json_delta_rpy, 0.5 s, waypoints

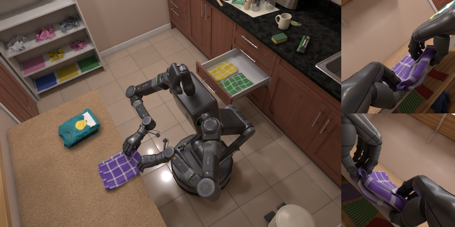R 498 3 835, 60 25 -76, 70 30 65, 28, tips 15 26 124, 21 69 125, 4 70 125, -12 68 122, -27 69 110. L 467 116 841, 46 -19 -87, -81 32 -50, 0, tips 17 -44 122, 21 -59 126, 4 -55 124, -12 -51 122, -28 -53 109. Base. Camera 494 859 2229, -20 -57 -80, -88 46 -11

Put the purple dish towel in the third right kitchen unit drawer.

{"right": {"position": {"x": -4.5, "y": 0.1, "z": -2.0}, "rotation": {"roll": -0.5, "pitch": 1.0, "yaw": -0.4}, "grip": 0.16, "thumb": {"thumb_x": -0.1, "thumb_y": 6.9, "thumb_z": 0.2}, "index": {"index_x": 0.0, "index_y": -6.4, "index_z": 0.1}, "middle": {"middle_x": 0.0, "middle_y": -7.9, "middle_z": 0.6}, "ring": {"ring_x": 0.0, "ring_y": -6.0, "ring_z": 0.0}, "little": {"little_x": 0.0, "little_y": -6.6, "little_z": 0.0}}, "left": {"position": {"x": -0.4, "y": -0.1, "z": 0.4}, "thumb": {"thumb_x": 1.0, "thumb_y": -14.3, "thumb_z": -6.2}, "index": {"index_x": -0.9, "index_y": 11.7, "index_z": -4.2}, "middle": {"middle_x": 0.3, "middle_y": 4.0, "middle_z": -1.9}, "ring": {"ring_x": 0.0, "ring_y": 0.1, "ring_z": 0.0}}}
